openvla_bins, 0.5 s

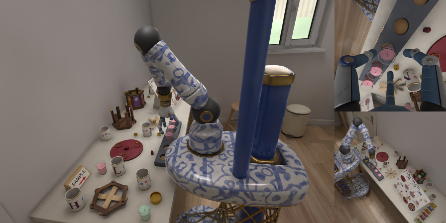R 1 99 1057, 7 89 44, -98 -2 19, 68, tips 0 -42 147, 37 21 147, -37 21 147. Base. Camera 1491, -8 -89 -46

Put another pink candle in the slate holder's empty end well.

69 139 91 126 97 111 124 128 128 128 128 128 128 128 128 128 128 128 128
